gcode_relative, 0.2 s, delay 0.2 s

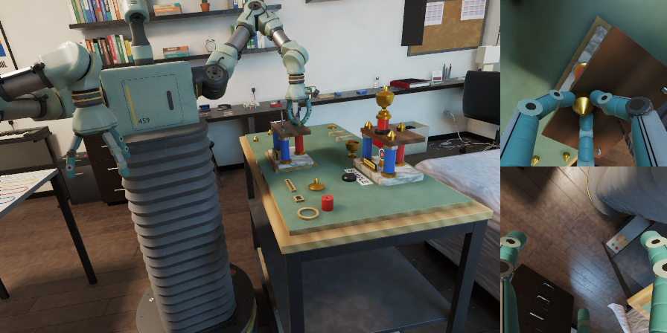R 354 -147 233, 0 0 -100, 0 100 0, 142, tips 0 -82 147, 71 41 147, -71 41 147. L 92 525 177, 0 1 -100, 77 -64 -1, 22, tips 0 17 146, 15 -12 146, -19 -6 147. Base. Camera 1116 -33 463, -88 29 -37, 35 93 -10

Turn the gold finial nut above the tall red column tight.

T1 G91 G1 X0.0 Y0.3 Z0.0
T2 G91 G1 X0.1 Y0.2 Z17.9 A0.0 B0.0 C0.0 S40.8
T2 M100 (thumb) 0.0 9.7 0.4
T2 M100 (index) 9.0 -3.2 0.4
T2 M100 (middle) -6.8 -6.0 -0.1
